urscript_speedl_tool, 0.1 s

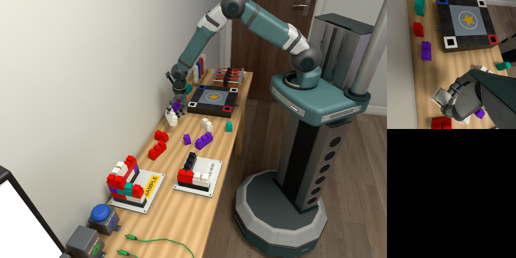R -153 745 1047, -64 74 -19, 69 67 29, 24, tips 15 26 124, 21 65 125, 4 66 125. Base. Camera 845, -4 63 77, 100 6 0

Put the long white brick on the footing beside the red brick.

speedl(in_tool([-0.182, -0.119, -0.022, 0.64, -0.48, -1.45]), a=5)
rq_move(230)
set_thumb([0.000, 0.000, 0.000])
set_index([0.000, 0.000, 0.000])
set_middle([0.000, 0.000, 0.000])
set_base([0.000, 0.000, 0.00])
